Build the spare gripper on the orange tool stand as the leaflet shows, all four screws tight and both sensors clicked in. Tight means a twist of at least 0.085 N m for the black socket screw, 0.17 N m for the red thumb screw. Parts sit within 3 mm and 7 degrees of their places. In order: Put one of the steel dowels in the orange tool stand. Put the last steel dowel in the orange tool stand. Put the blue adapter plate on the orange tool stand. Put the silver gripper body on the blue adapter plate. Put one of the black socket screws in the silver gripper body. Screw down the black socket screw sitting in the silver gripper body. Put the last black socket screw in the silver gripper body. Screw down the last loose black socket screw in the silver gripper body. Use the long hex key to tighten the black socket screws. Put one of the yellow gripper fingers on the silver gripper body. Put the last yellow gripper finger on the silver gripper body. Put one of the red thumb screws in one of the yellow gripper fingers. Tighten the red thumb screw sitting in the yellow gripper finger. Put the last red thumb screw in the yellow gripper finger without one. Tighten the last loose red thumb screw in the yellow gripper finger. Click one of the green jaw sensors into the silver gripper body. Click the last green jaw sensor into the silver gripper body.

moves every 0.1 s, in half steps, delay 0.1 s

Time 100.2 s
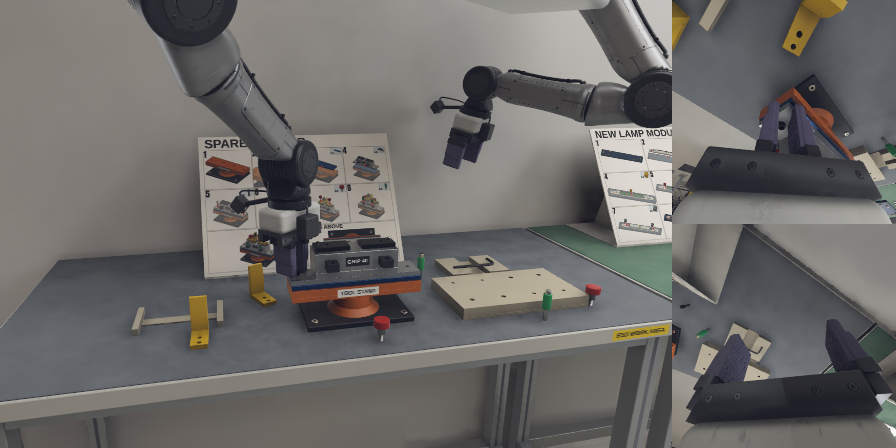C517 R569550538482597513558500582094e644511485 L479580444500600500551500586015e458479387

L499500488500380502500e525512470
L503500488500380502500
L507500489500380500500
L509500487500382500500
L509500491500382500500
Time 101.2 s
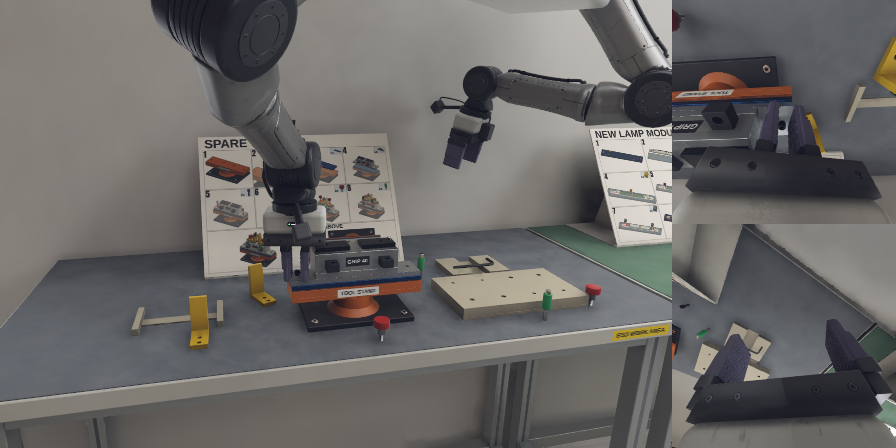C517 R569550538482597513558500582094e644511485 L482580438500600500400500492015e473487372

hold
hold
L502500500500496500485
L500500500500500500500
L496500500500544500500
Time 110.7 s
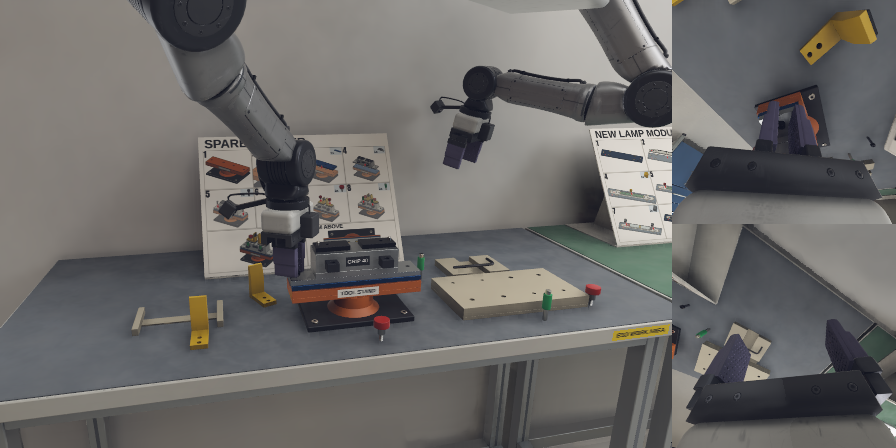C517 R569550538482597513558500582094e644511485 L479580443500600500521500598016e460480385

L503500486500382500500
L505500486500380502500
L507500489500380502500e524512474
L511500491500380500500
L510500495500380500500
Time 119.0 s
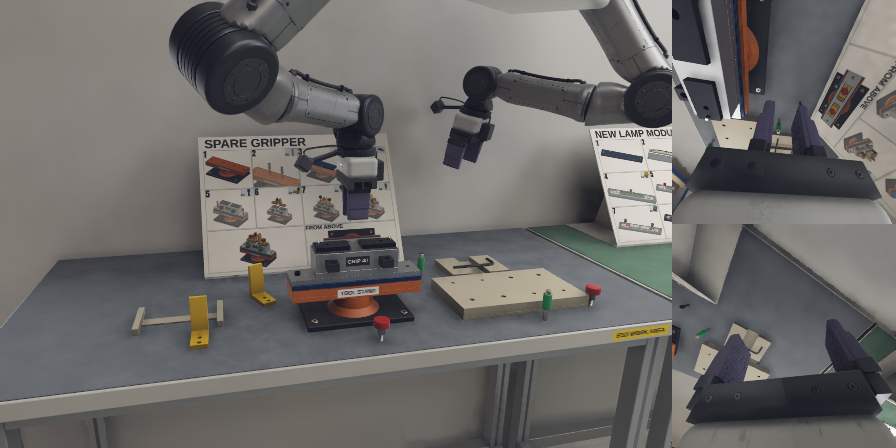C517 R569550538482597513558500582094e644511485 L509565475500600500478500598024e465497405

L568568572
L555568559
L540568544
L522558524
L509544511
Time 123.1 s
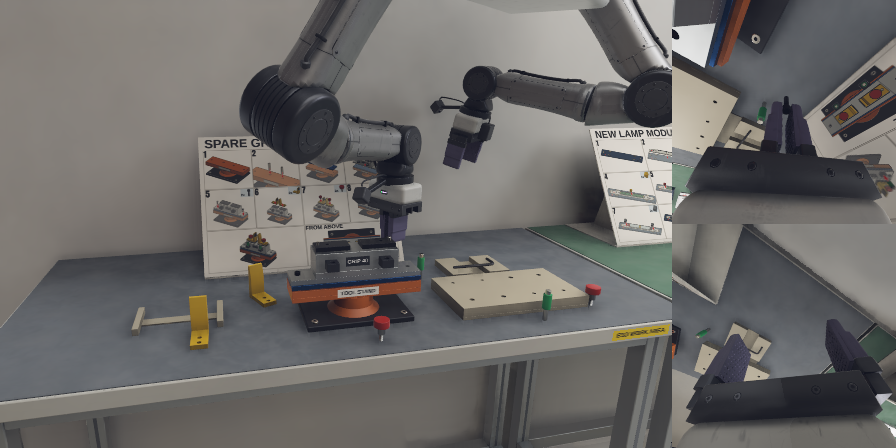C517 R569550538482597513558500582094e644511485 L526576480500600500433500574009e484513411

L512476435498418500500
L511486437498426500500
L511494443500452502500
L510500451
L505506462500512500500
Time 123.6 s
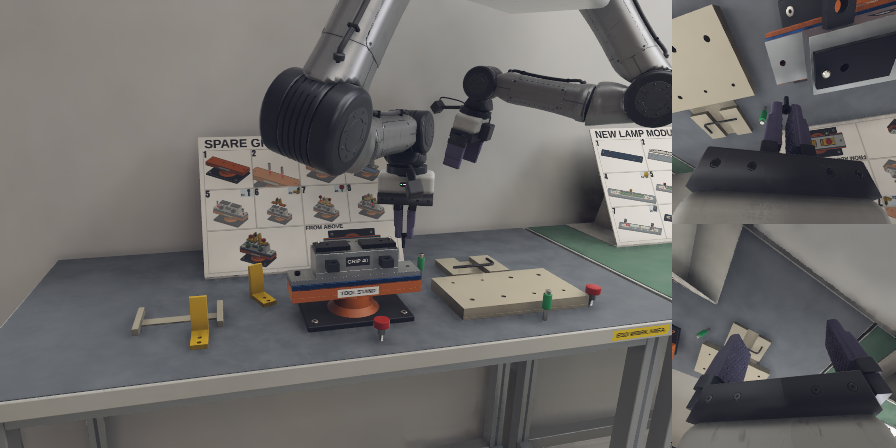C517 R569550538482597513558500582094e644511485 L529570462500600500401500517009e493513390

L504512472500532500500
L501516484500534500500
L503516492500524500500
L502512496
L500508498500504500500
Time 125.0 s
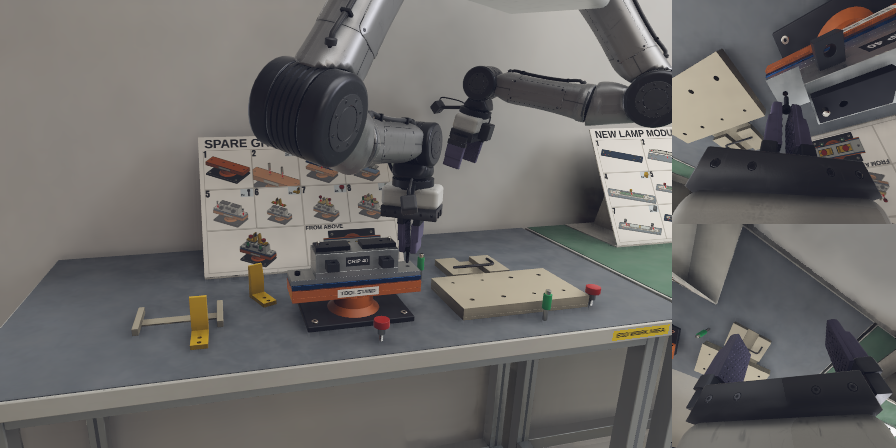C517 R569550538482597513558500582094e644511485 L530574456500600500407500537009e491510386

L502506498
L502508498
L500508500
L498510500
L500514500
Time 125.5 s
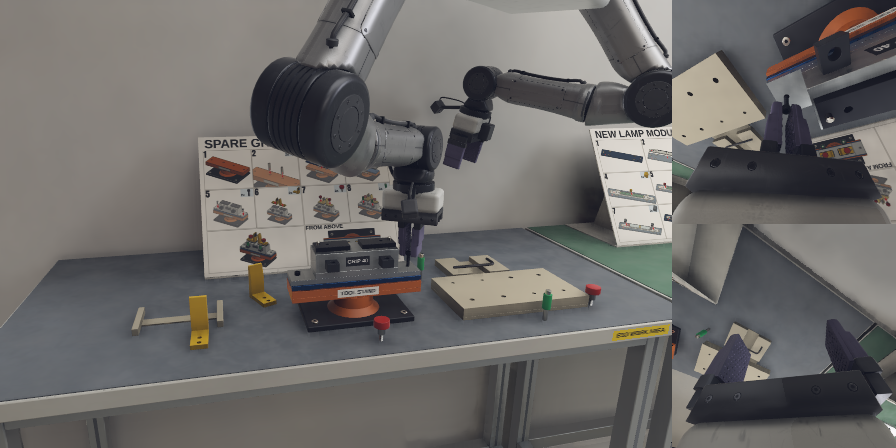C517 R569550538482597513558500582094e644511485 L530576456500600500407500537009e491511386

L500516500
L500516500
L500512500
L502506500
hold
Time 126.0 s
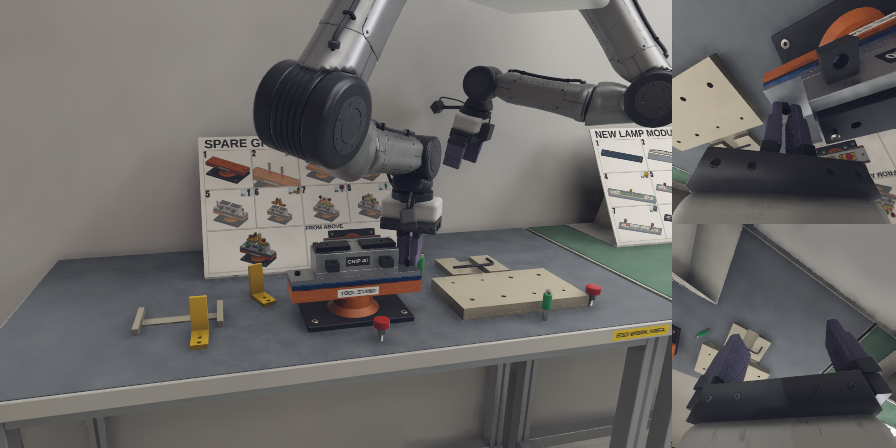C517 R569550538482597513558500582094e644511485 L530580456500600500407500537009e492511387

L502502498
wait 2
L506502497500540498500e476494518
L508502495498580498500
L509502491498594500500
L509502491500596500500
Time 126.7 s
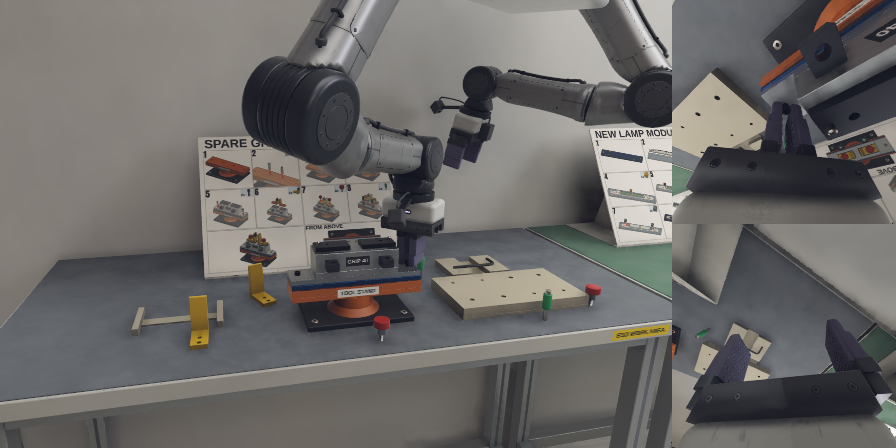C517 R569550538482597513558500582094e644511485 L531580455500600500421500562009e488510390

L507502489500596498500
L505502488500596498500
L503502488500596498500e456482542
L501502486498596500500e456480546
L499502488498596500500e460478547
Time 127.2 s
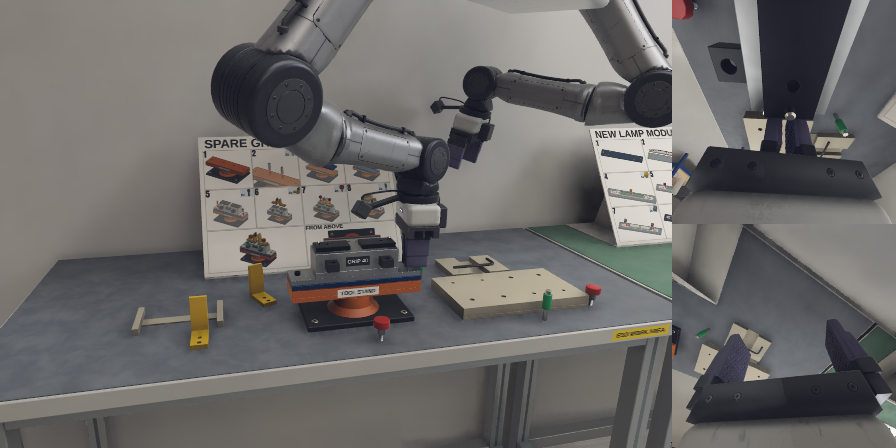C517 R569550538482597513558500582094e644511485 L532580453500600500498500600009e477506399

L497502488500596500500e462476549
L495502488500596498500e463476553
L495502490498596500500e473482534
L493502491498594500500e489492507
L493502491498590500514e497496490
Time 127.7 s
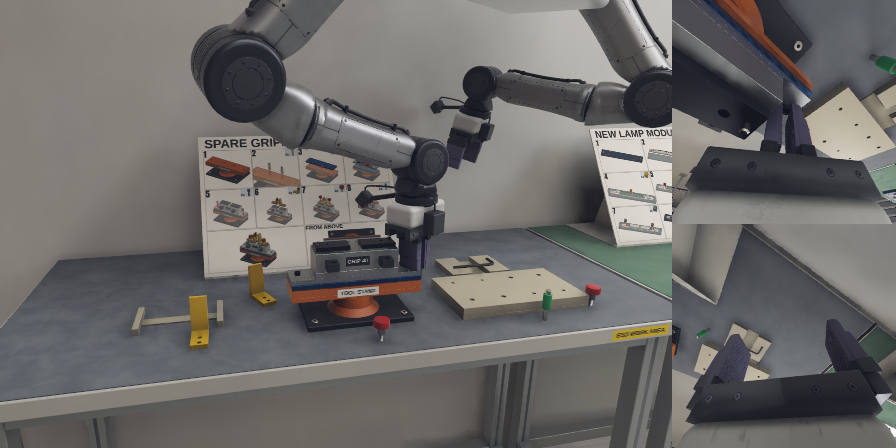C517 R569550539482597513558500582094e644511485 L531580450500600500577500564009e467500411

L495500494498560500507e499498492
L498500496498520500500
L506500499500458500500
L510500503500406500500
L511500507500384500500
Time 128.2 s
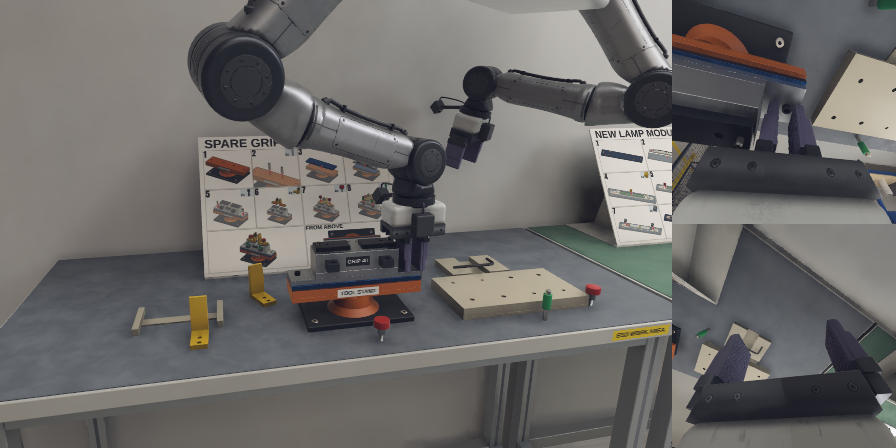C517 R569550538482597513558500582094e644511485 L530580449500600500593500537016e468501407

L509500511500380500500
L505500512500380502500
L503500512500382502500
L501500514500382500500
L499500514500380500500
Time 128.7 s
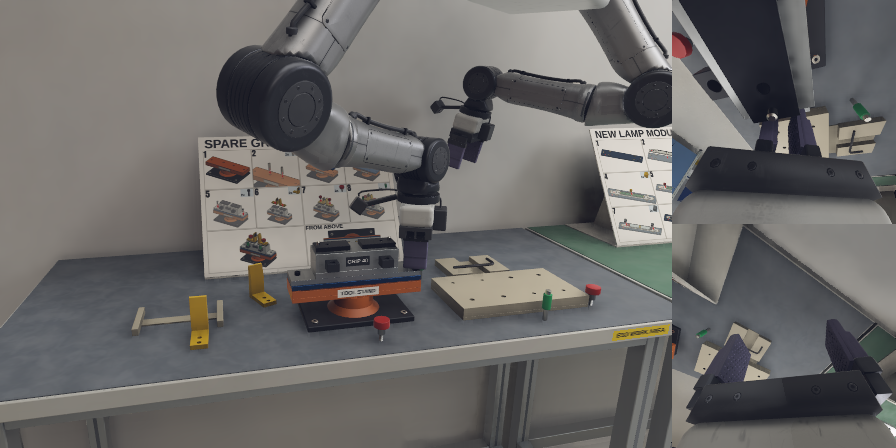C517 R569550538482597513558500582094e644511485 L532580452500600500510500600016e482508393

L495500512500380502500
L493500511500382502500
L491500509500382502500e553514472
L489500507500380500500
L488500505500382500500
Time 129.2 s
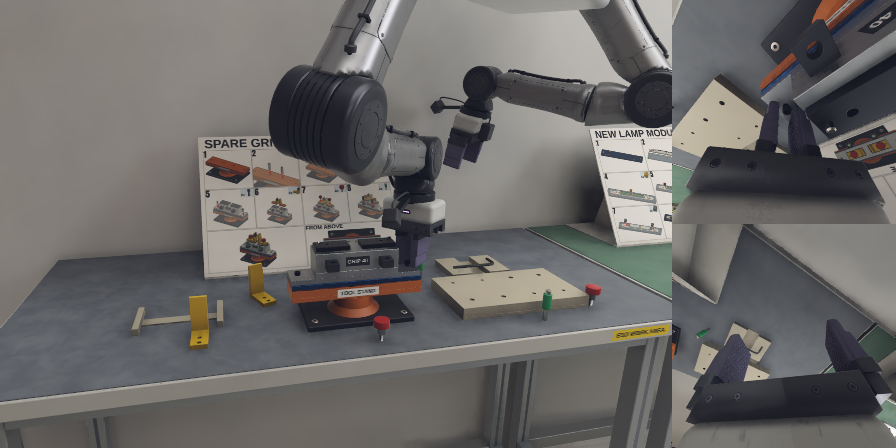C517 R569550538482597513558500582094e644511485 L531580455500600499415501553016e497513383

L488502501500390502484
L492502499500426502500
L498500500500476500500
L502498500500540500500
L508500501500592500500
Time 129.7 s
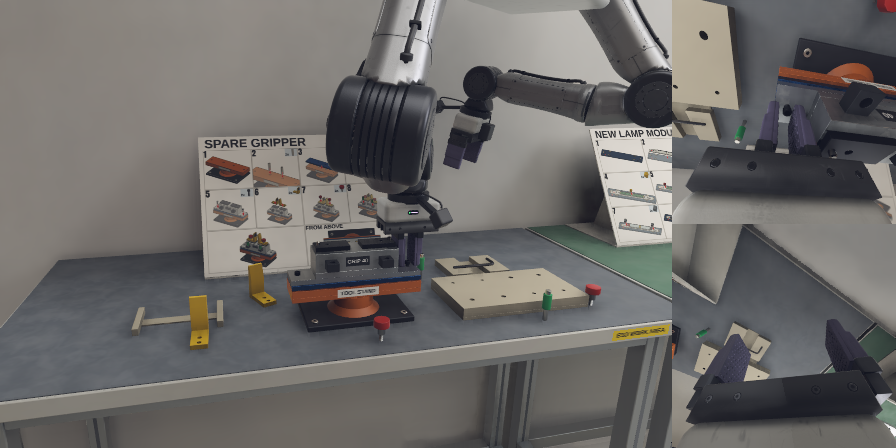C517 R569550538482597513558500582094e644511485 L528580455501600499402501480014e510515378

L514500499500616500500
L514500497500622498500
L513500493500620498500
L513500491500620498500e437482535
L509500489500618498500e437480537
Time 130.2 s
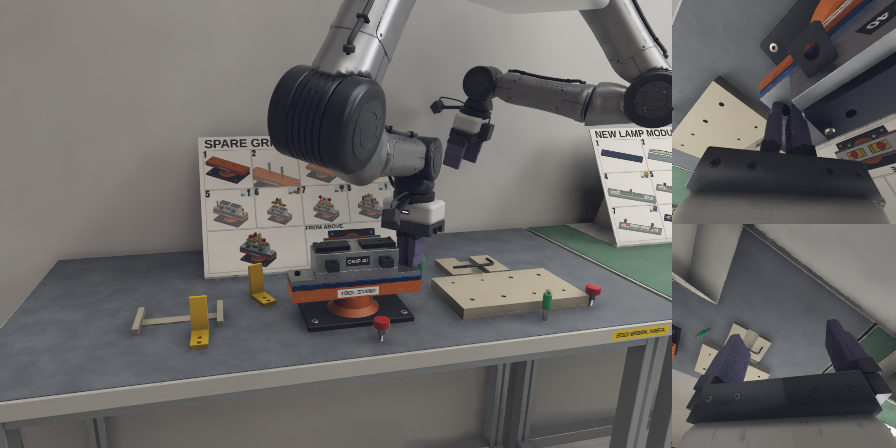C517 R569550538482597513558500582094e644511485 L531580455500600499429500571009e494512385

L507500487500618498500
L505500486500618498500
L503500484500620498500
L499500486498620498500
L497500486498618498500
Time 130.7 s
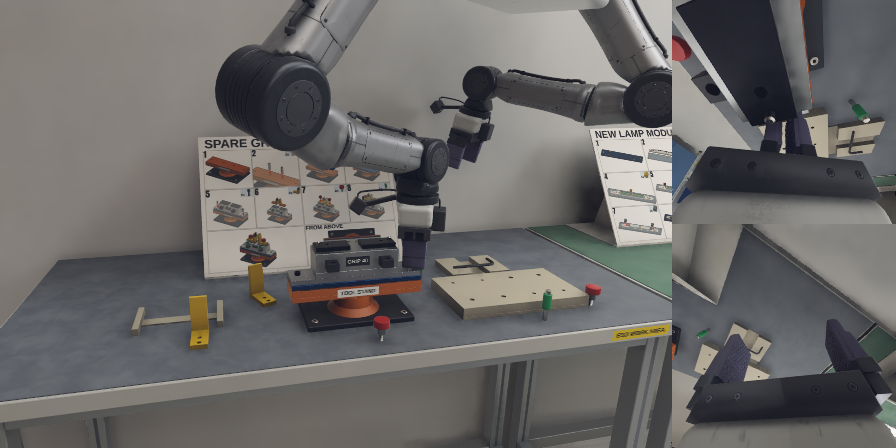C517 R569550538482597513558500582094e644511485 L531580452500600500532500595009e479506395

L493500487500618498500
L493500489500612500514
L495500492498574500507
L499500494498524500500
L506500497498460500500
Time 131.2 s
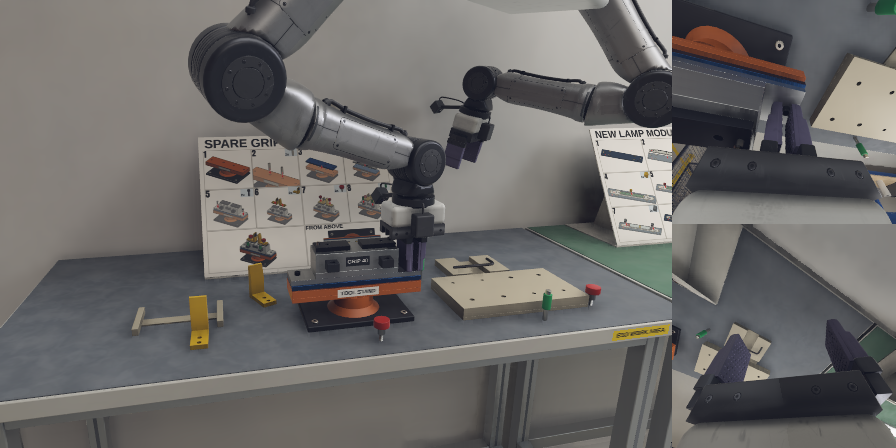C517 R569550539482597513558500582094e644511485 L530580450500600500596500527009e467500408

L512500501498406500500
L511500507500384502500
L509500511500380502500e549526448
L505500512500380502500
L503500514500380502500
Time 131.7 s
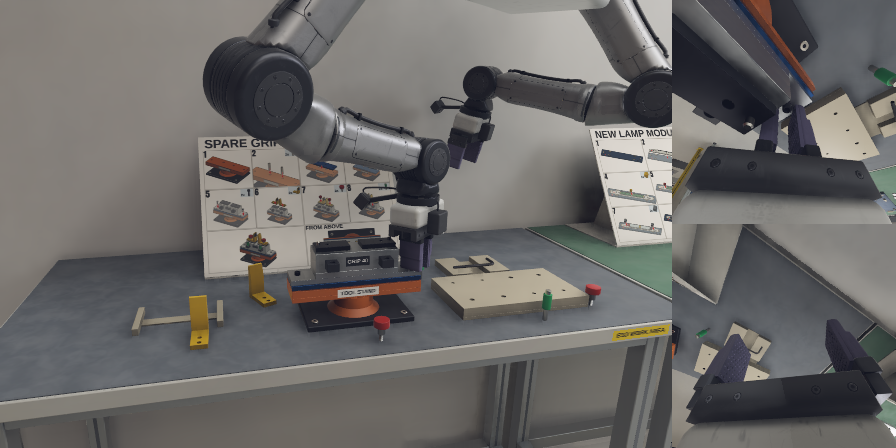C517 R569550538482597513558500582094e644511485 L532580450501600499552500586016e476505398

L501500514500380500500
L497500514500382500500
L493500511500382502500
L493500511500380502500
L491500509500382502500
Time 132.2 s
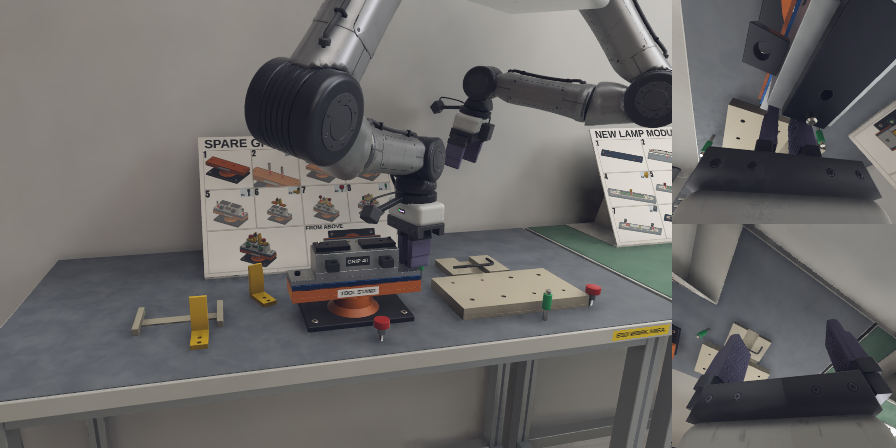C517 R569550538482597513558500582094e644511485 L531580454501600499446501584016e491511387

L489500507500382502500e556512473
L488500505500380502500
L488500501500388502500
L492502499500430502500
L498500500500476500500
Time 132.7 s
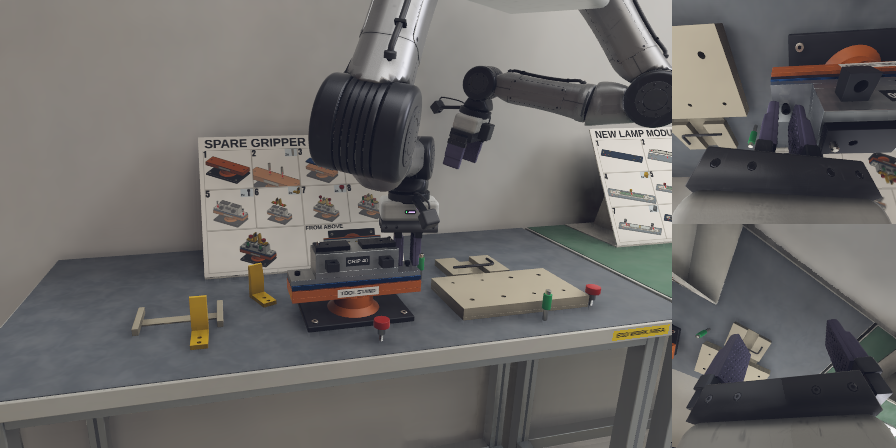C517 R569550538482597513558500582094e644511485 L528580456500600499400500491016e508514379

hold
hold
L500500500500498500484
L500500500500502500500
L504500500502544500500
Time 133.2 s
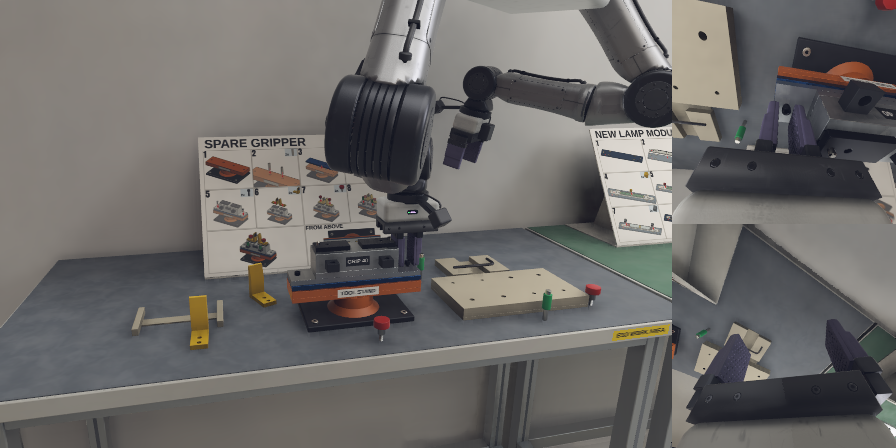C517 R569550538482597513558500582094e644511485 L528580456501600499402500479016e510515379

L510500501502592500500
L514500499500614500500
L514500495500618500500
L513500493500620498500
L511500491500620498500e435484537
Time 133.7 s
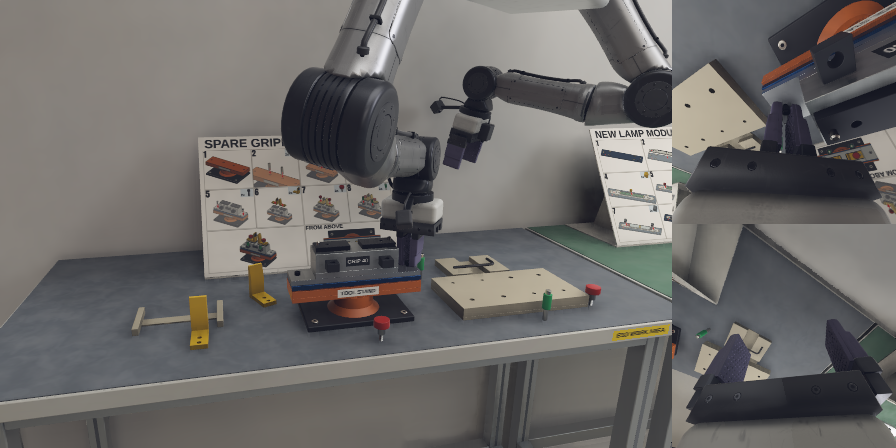C517 R569550538482597513558500582094e644511485 L530580455500600500415500553009e498513383

L509500489500618498500
L507500487498618498500
L503500486498620500500
L501500484500618498500
L499500486500618498500
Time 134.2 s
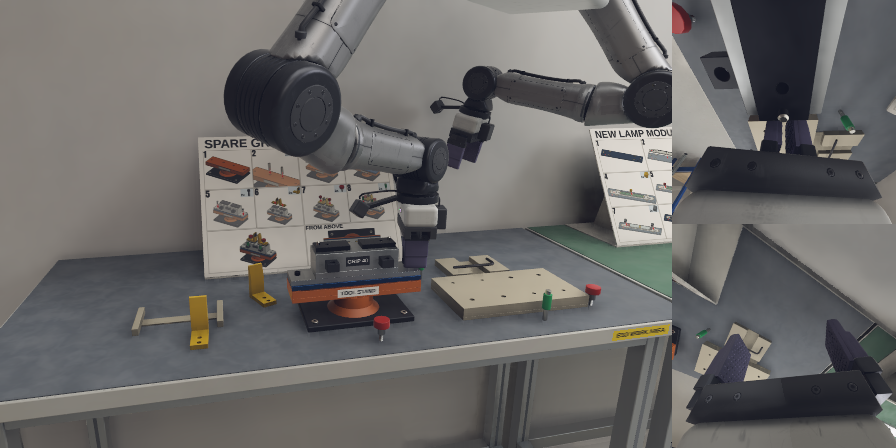C517 R569550538482597513558500582094e644511485 L532580452500600500510500599009e482508393

L495500486498618500500
L493500487498620500500
L491500489500612500514e450470564
L495500492500574500507e468478547
L499500494498524500500e491492515
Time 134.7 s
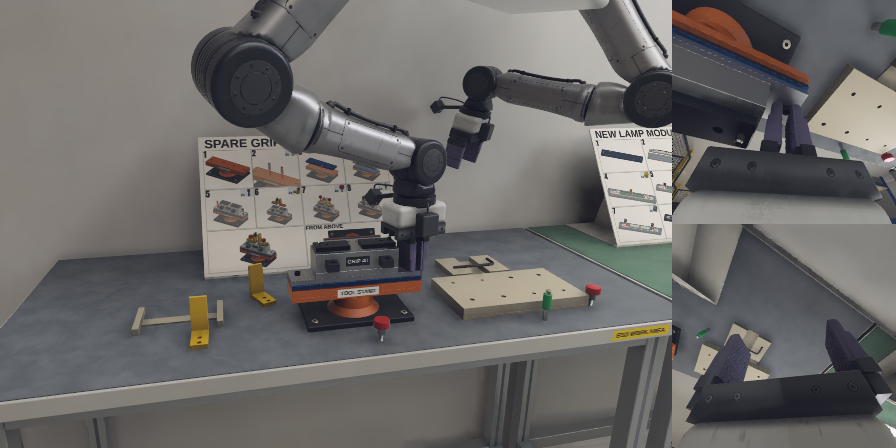C517 R569550539482597513558500582094e644511485 L530580450500600500593500537009e468501407

L506500497498458500500
L510500505500406500500
L511500509500384500500
L509500511500380502500
L505500512500380502500
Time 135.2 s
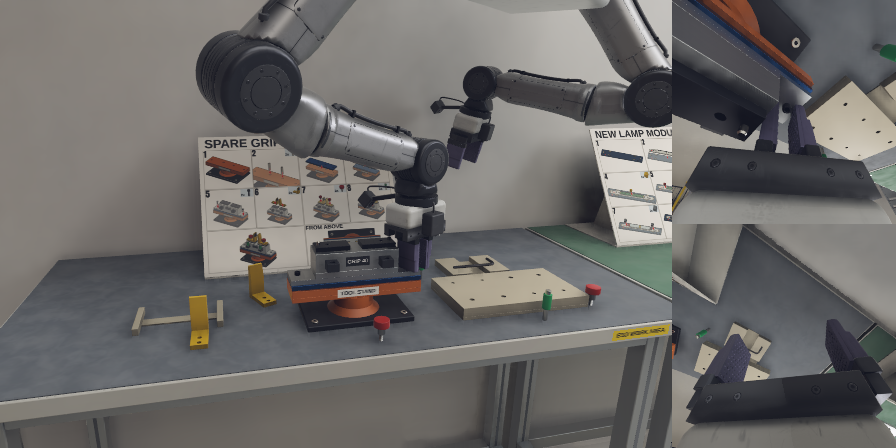C517 R569550538482597513558500582094e644511485 L531580450501600500569500572016e474504400

L503500514500380500500
L501500514500382500500
L497500512500382502500
L495500512500380502500
L493500511500382502500e553518472
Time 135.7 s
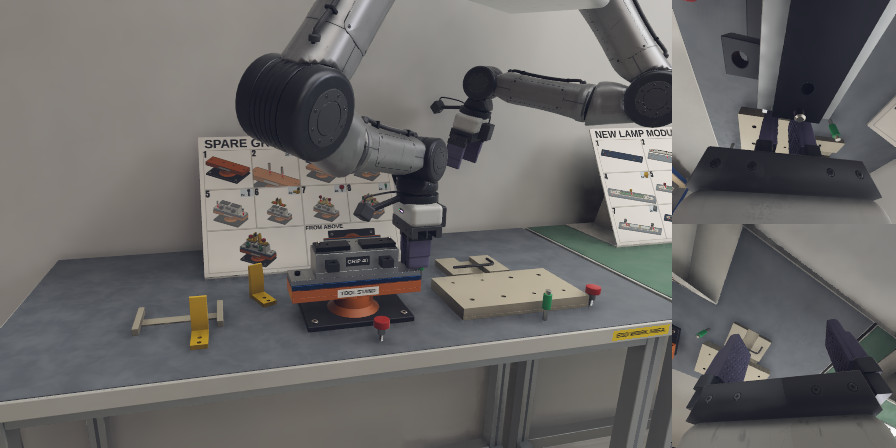C517 R569550538482597513558500582094e644511485 L532580453501600500466501594016e489510388

L491500511500382502500
L489500509500380500500
L490500503500380500500
L488500499500388502484
L490500499500428502500
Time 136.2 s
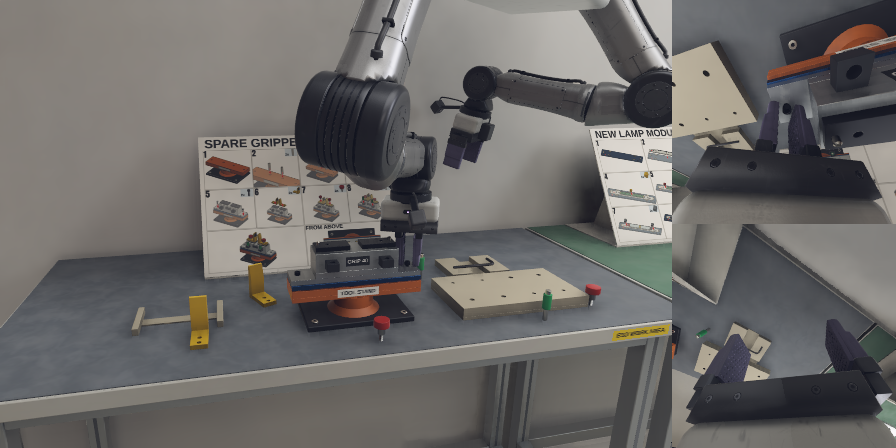C517 R569550538482597513558500582094e644511485 L529580456501600499401501511016e505514380

L496500500500476500500
L502500502500540500500
L512500501502592500500
L514500499502616500500
L514500497500620498500e431486532
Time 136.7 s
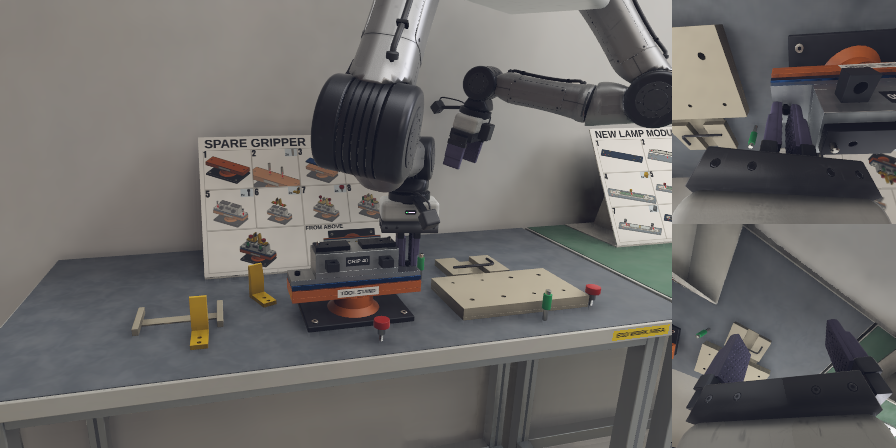C517 R569550538482597513558500582094e644511485 L529580455500600500401500511009e505514380

L513500493500620498500e433484534
L513500491500620498500e439484535
L509500489500620498500e443484535
L507500487500618498500e445482535
L505500486500618500500e446480540
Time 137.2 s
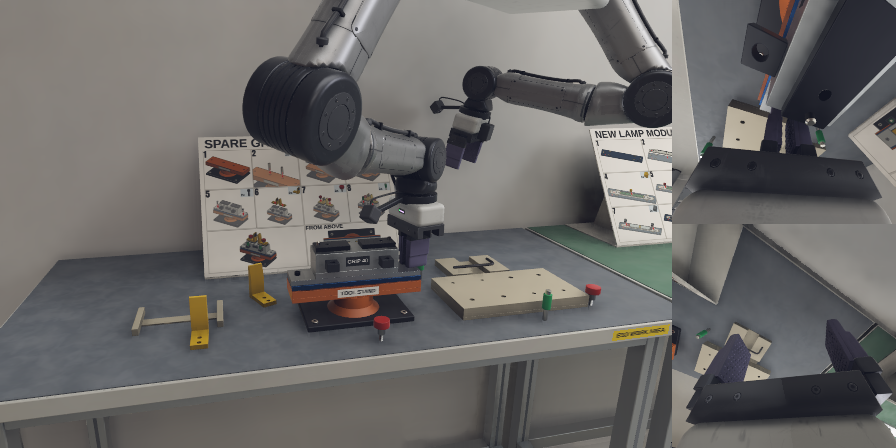C517 R569550538482597513558500582094e644511485 L531580454500600500467500594009e488510389

L501500484500618500500
L499500486498618498500
L497500486498620498500
L493500487498620500500
L493500489500612500514
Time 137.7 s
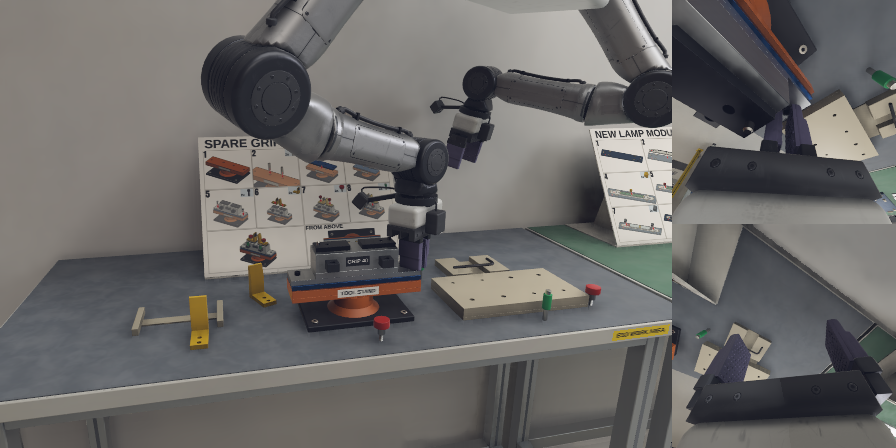C517 R569550539482597513558500582094e644511485 L531580451500600500569500572009e473504401

L495500492500574500507
L499500494498524500500
L506500497498458500500
L509500507500406500500
L511500509500384500500
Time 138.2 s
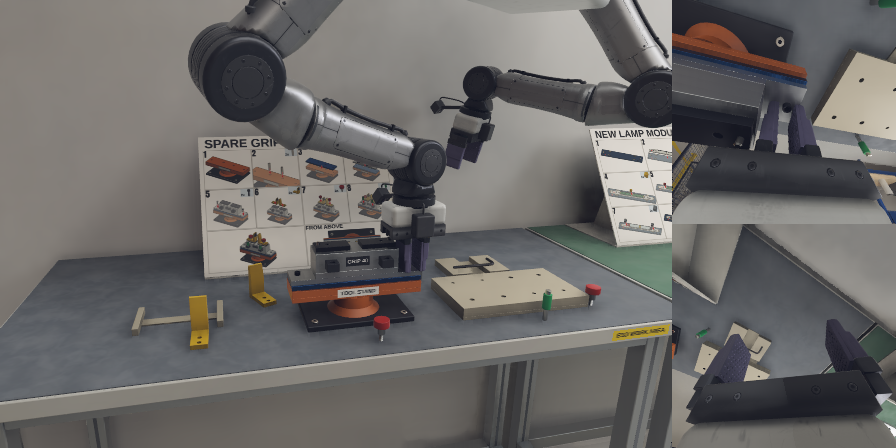C517 R569550538482597513558500582094e644511485 L530580449500600500593500537016e469501407

L509500511500380502500
L505500512500380502500
L503500512500382500500
L501500512500382500500e549520464
L497500514500380502500
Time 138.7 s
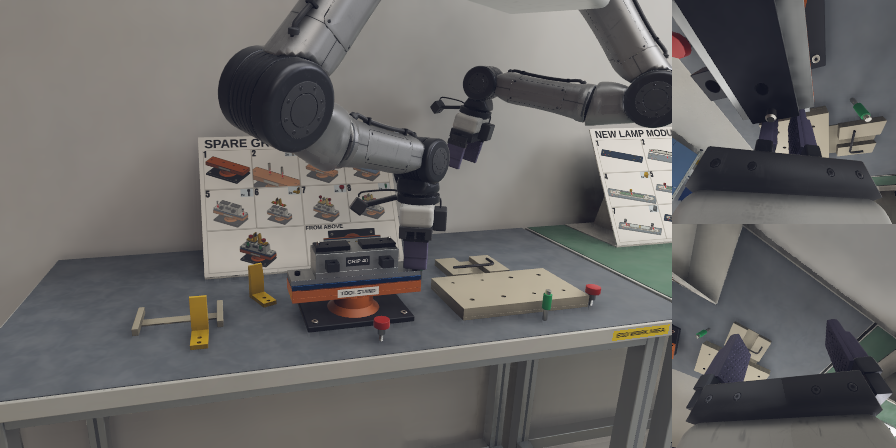C517 R569550538482597513558500582094e644511485 L532580452501600499510500600016e483508392

L495500514500380502500
L495500510500382502500
L491500509500382502500
L487500509500380500500
L488500505500380500500
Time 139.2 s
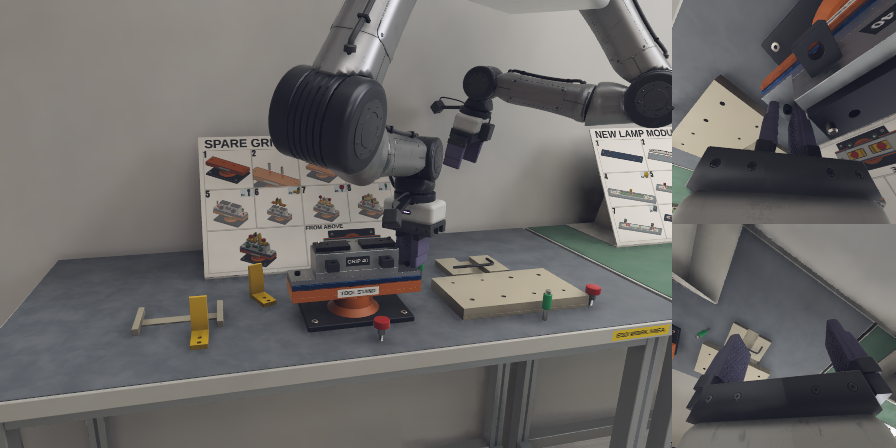C517 R569550538482597513558500582094e644511485 L531580455500600499415501553016e498513383

L488500499500390502500
L492500499500432502500
L498500500500476500500
L498500502
hold
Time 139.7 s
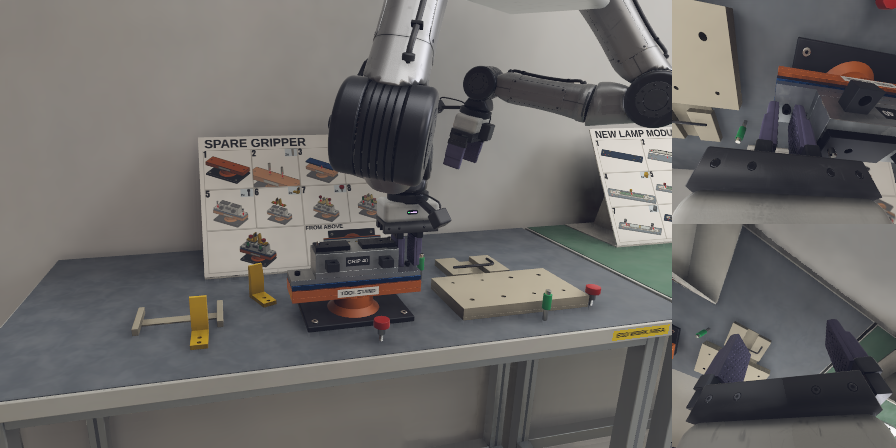C517 R569550538482597513558500582094e644511485 L528580456501600499402501480016e510515378

L500500500500500502484
L500500500500496502500
L500500500500502500500
L506500501500544498500e467494511
L512500501500592498500
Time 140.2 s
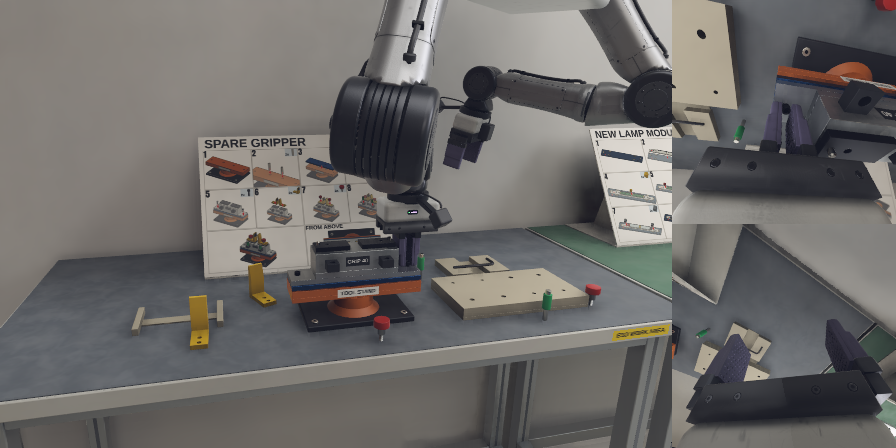C517 R569550538482597513558500582094e644511485 L528580456500600499402500480009e510515378

L514500497500616500500
L514500495500618498500
L513500493500618498500
L511500489500618498500
L509500487500618498500
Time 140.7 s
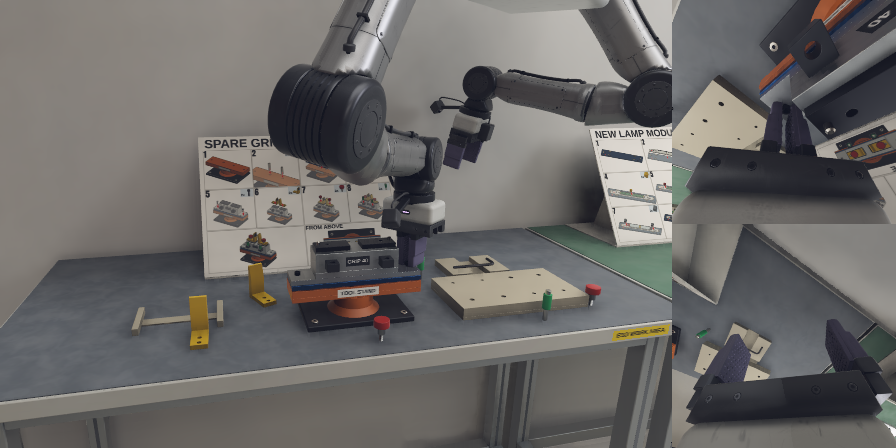C517 R569550538482597513558500582094e644511485 L531580455500600500429500571009e495512385

L507500487500618498500e439480539
L503500484500620498500
L501500484498620498500
L497500486498620500500
L495500486500618500500
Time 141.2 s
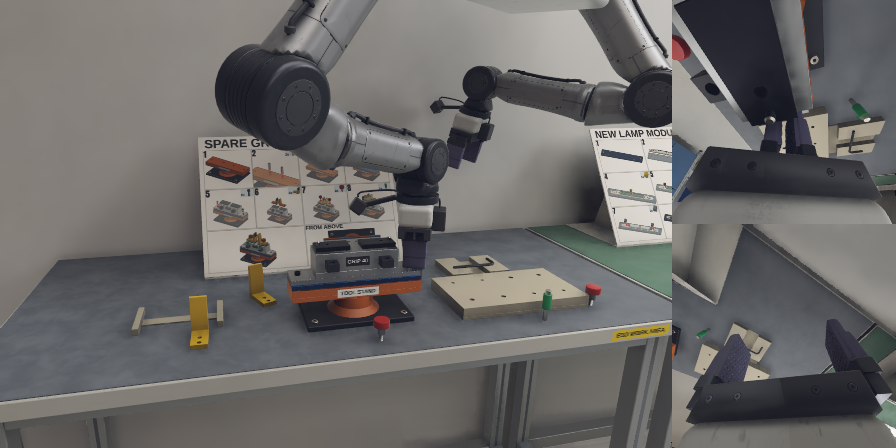C517 R569550539482597513558500582094e644511485 L532580452500600500532500595009e479506395

L493500487500618500500
L491500489498612500514
L495500492498574500507
L499500494498524500500
L506500499498458500500
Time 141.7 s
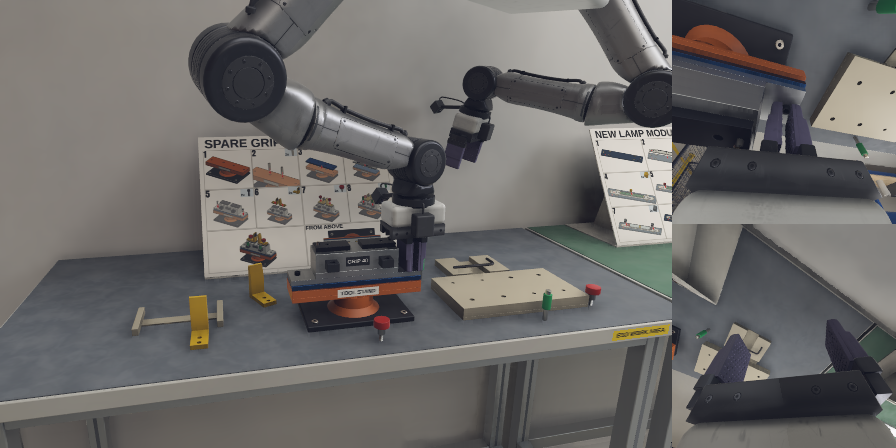C517 R569550539482597513558500582094e644511485 L530580450500600500596500527009e467500409

L509498507500406500500
L511500509500384500500
L509500511500380502500
L505500512500380502500
L503500514500382502500
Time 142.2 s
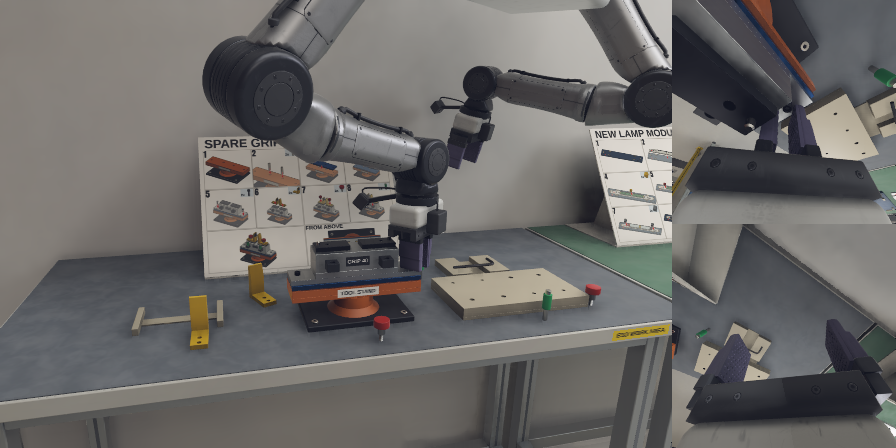C517 R569550538482597513558500582094e644511485 L532580451501600499551500586016e477505397

L501502512500382502500
L499500514500380502500e551520466
L495500512500382502500
L491500511500382502500
L491500509500380500500
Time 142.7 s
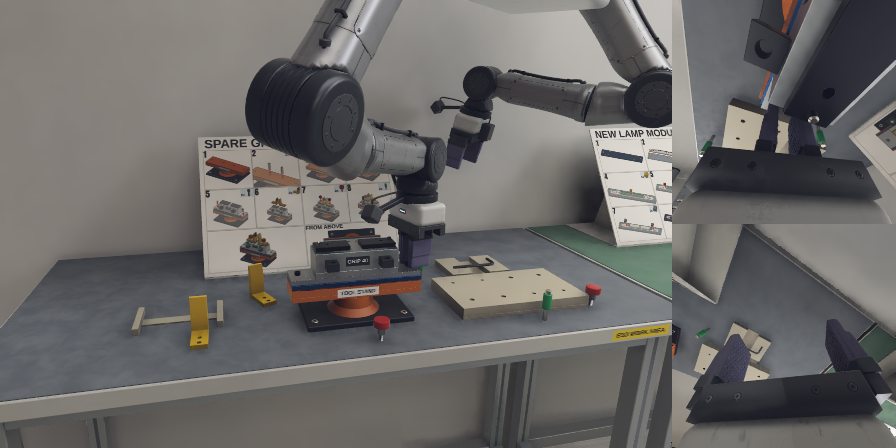C517 R569550538482597513558500582094e644511485 L531580454500600499446501584016e491511387

L489500507502382502500
L488500505500382502500
L488500501500388502484
L492500499500426502500
L498500500500476500500
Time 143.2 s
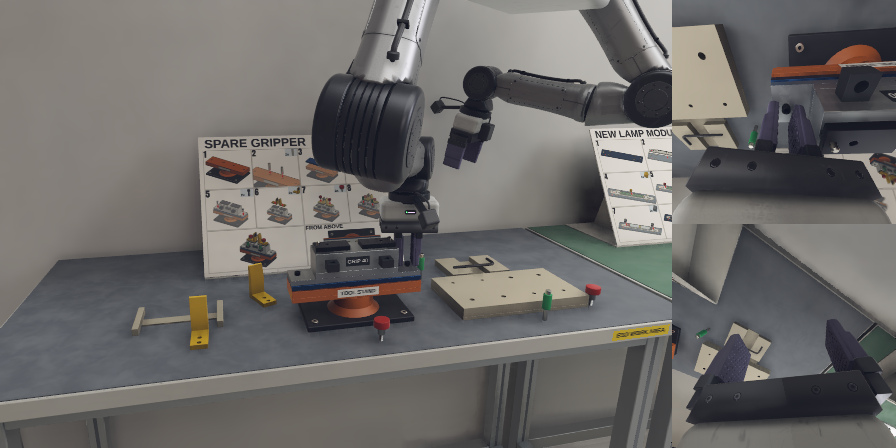C517 R569550538482597513558500582094e644511485 L528580456500600499400500491016e508515379

L502500502502540500500
L510500501502592500500e440490523
L514500497500616498500
L514500495498620498500
L513500493500620498500
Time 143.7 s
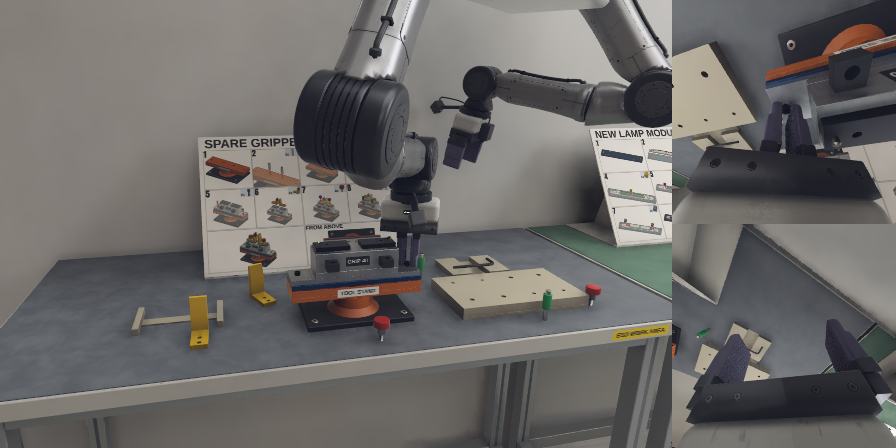C517 R569550538482597513558500582094e644511485 L530580455500600500406500533009e501513382

L511500489500620498500
L509500487500618498500
L507500487500620500500
L503500484500620500500
L501500484500618498500e442478545
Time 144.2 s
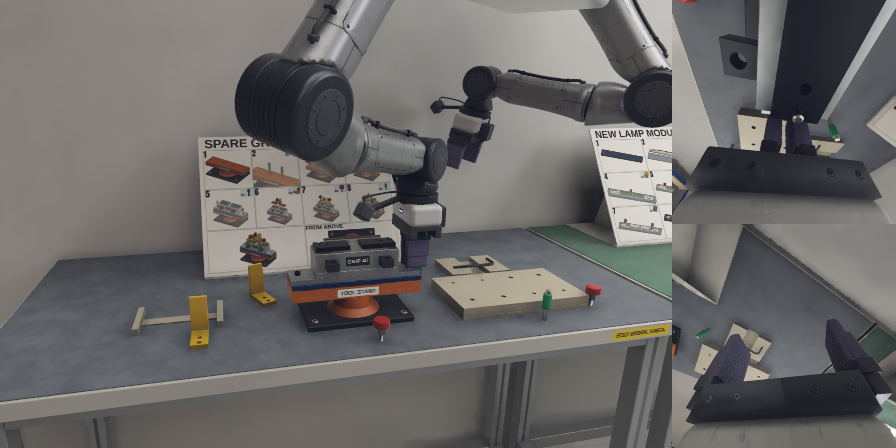C517 R569550538482597513558500582094e644511485 L532580453500600500488500599009e485509390

L497500486498618498500
L495500486498618500500
L493500487498620500500
L491500489498612500514
L495500492498574500507
